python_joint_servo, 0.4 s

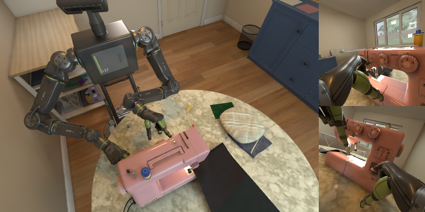R joints 43 48 -69 106 -10 -25 91, 545 -95 87, 43 49 -76, 81 17 57, 73, tips 15 -12 123, 16 108 123, 7 44 74, -10 40 66, -22 39 60. L joints 45 12 -62 110 -35 -105 100, 547 65 210, 76 -1 -64, -47 -70 -54, 69, tips 15 12 123, 15 -101 125, 6 -44 74, -10 -40 66, -21 -39 60. Torso joints 358. Base. Camera 833 -36 884, -53 21 -82, 42 90 -5
right.servo_j([0.755, 0.846, -1.204, 1.858, -0.170, -0.431, 1.583])
right.gripper.move(0.073)
right.move_thumb(0.015, -0.012, 0.123)
right.move_index(0.016, 0.108, 0.123)
right.move_middle(0.007, 0.044, 0.074)
right.move_ring(-0.010, 0.040, 0.066)
right.move_little(-0.022, 0.039, 0.060)
left.servo_j([0.779, 0.206, -1.083, 1.918, -0.619, -1.839, 1.747])
left.gripper.move(0.069)
left.move_thumb(0.015, 0.012, 0.123)
left.move_index(0.015, -0.101, 0.125)
left.move_middle(0.006, -0.044, 0.074)
left.move_ring(-0.010, -0.040, 0.066)
left.move_little(-0.021, -0.039, 0.060)
torso.move(0.358)
base.move(0.000, 0.000, 0.000)

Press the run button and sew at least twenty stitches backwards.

right.servo_j([0.762, 0.846, -1.214, 1.855, -0.157, -0.435, 1.579])
right.gripper.move(0.070)
right.move_thumb(0.015, -0.012, 0.122)
right.move_index(0.014, 0.100, 0.125)
right.move_middle(0.007, 0.044, 0.073)
right.move_little(-0.021, 0.039, 0.060)
left.servo_j([0.785, 0.208, -1.072, 1.908, -0.608, -1.826, 1.744])
left.move_index(0.015, -0.105, 0.124)
